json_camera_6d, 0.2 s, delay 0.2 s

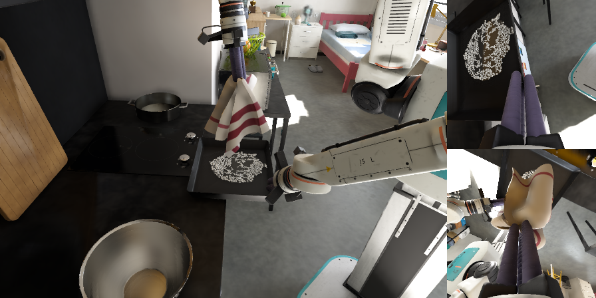R 46 -203 770, 14 91 38, -90 -4 44, 9. L 147 109 824, -19 23 95, 95 28 12, 9. Camera 570, 3 -83 -56
{"right": {"position": [0.046, -0.203, 0.770], "rotation": [-0.417, 0.407, -0.813, -0.898, -0.042, 0.439], "gripper": 0.009}, "left": {"position": [0.147, 0.109, 0.824], "rotation": [0.240, -0.930, 0.278, 0.952, 0.282, 0.122], "gripper": 0.009}}

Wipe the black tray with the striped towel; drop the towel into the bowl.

{"right": {"position": [0.049, -0.115, 0.825], "rotation": [-0.417, 0.408, -0.812, -0.897, -0.043, 0.439], "gripper": 0.005}, "left": {"position": [0.146, 0.109, 0.824], "rotation": [0.244, -0.929, 0.278, 0.950, 0.286, 0.125], "gripper": 0.000}}
